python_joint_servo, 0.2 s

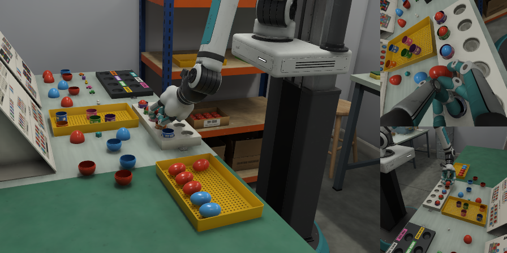R joints -40 48 108 -54 60 -27, 500 140 70, 26 -71 -66, -23 62 -75, 20, tips 0 29 98, 23 -7 149, 5 -12 115, -6 -11 115, -22 -7 148. Torso joints 714. Camera 815 1249 527, -32 -86 -39, -94 33 5
arm.servo_j([-0.700, 0.833, 1.884, -0.948, 1.053, -0.463])
arm.gripper.move(0.020)
arm.move_thumb(0.000, 0.029, 0.098)
arm.move_index(0.023, -0.007, 0.149)
arm.move_middle(0.005, -0.012, 0.115)
arm.move_ring(-0.006, -0.011, 0.115)
arm.move_little(-0.022, -0.007, 0.148)
torso.move(0.714)

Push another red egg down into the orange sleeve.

arm.servo_j([-0.700, 0.857, 1.875, -0.956, 1.044, -0.450])
arm.gripper.move(0.022)
arm.move_thumb(0.000, 0.028, 0.100)
arm.move_index(0.004, -0.007, 0.140)
arm.move_middle(-0.008, -0.013, 0.102)
arm.move_ring(0.008, -0.013, 0.103)
arm.move_little(-0.004, -0.005, 0.139)
